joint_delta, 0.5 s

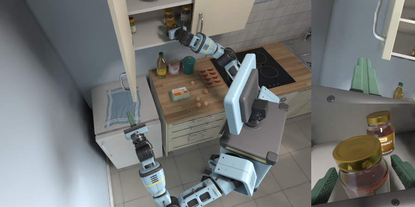R joints 126 30 -81 62 -148 80 56, 685 -381 578, 80 -56 -23, -57 -82 1, 93. L joints 73 57 -34 104 -99 16 0, 580 271 498, 76 -58 30, -60 -80 0, 0. Torso joints 505. Camera 177 617 1298, 32 -48 -82, -86 -50 -5

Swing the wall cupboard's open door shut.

R507523505589503563526500 L518470493481469513514500
